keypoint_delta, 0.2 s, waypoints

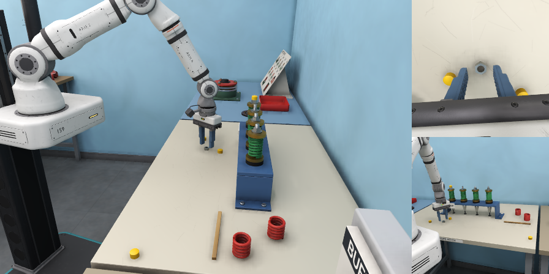R 7 477 1099, 0 100 0, -73 0 68, 40. Base. Camera 507, 0 38 92, 100 -1 0

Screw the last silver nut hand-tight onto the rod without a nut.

R499503500500501499501501499 B500500500
